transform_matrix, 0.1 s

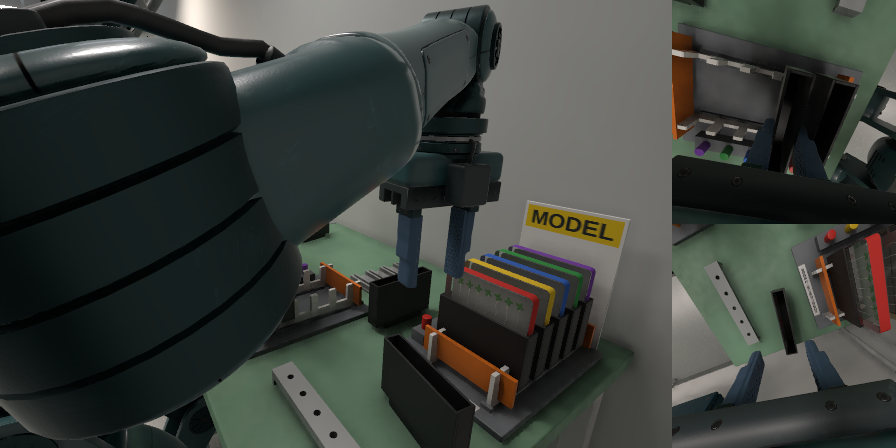R 320 -432 213, -1 0 -100, 99 -16 -1, 50. L 268 -115 103, 0 0 -100, -100 -1 0, 24. Base. Camera 54 -651 358, 53 80 -28, 84 -55 1
right matrix: 0.162 0.987 -0.006 0.320 0.987 -0.162 0.002 -0.432 0.001 -0.006 -1.000 0.213; gripper: 0.050
left matrix: 0.010 -1.000 -0.001 0.268 -1.000 -0.010 -0.004 -0.115 0.004 0.001 -1.000 0.103; gripper: 0.024
base: 0.000 0.000 0.000

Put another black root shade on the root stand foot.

left matrix: 0.010 -1.000 -0.001 0.268 -1.000 -0.010 -0.004 -0.115 0.004 0.001 -1.000 0.101; gripper: 0.000
